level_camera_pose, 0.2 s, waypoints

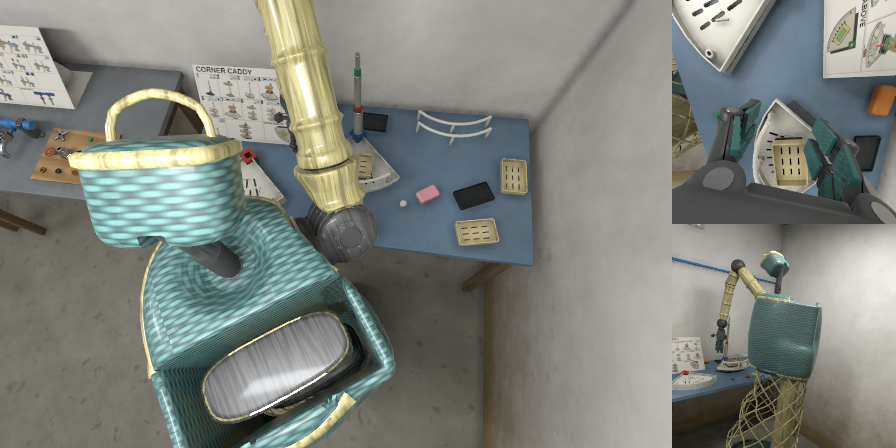R -177 1087 713, -1 100 1, 49 0 87, 68. Base. Camera 1297, -6 94 35, 100 6 0
R456772428499600501549500587068 B500500500

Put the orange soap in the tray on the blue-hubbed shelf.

R461774446499600501549500587068
